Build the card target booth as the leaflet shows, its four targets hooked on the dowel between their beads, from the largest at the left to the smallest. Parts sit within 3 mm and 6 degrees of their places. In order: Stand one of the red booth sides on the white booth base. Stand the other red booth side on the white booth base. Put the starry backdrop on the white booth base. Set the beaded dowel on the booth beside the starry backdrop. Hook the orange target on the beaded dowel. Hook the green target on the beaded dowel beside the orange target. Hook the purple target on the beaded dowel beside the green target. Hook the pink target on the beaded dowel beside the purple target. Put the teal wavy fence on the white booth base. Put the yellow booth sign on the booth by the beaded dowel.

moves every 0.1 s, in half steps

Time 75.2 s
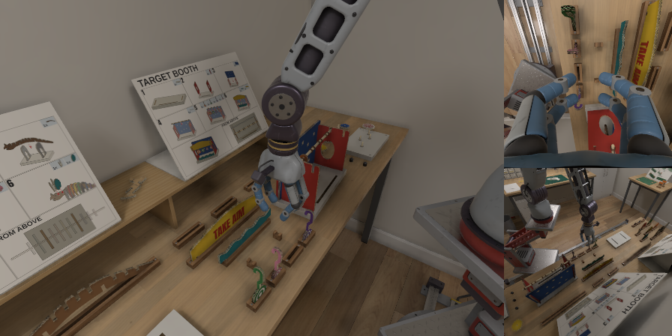C533 R514607371498600501421497561033t518476647i518524647m482524646r482476646e563465357

R455534400498500498500
R456534402498500498500
R458532406
R466526425498500498500
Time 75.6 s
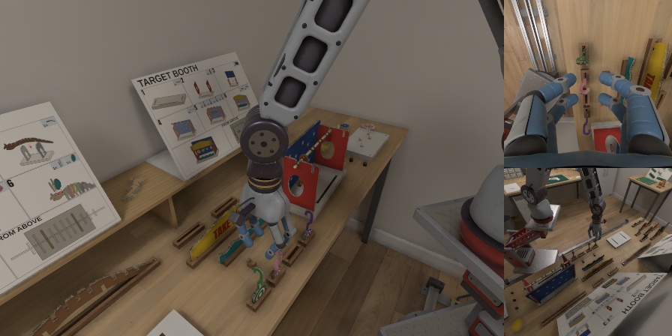C533 R505614351499600501421499561033t518476647i518524647m482524646r482476646e554470346

R476518447
R489510474
hold
hold
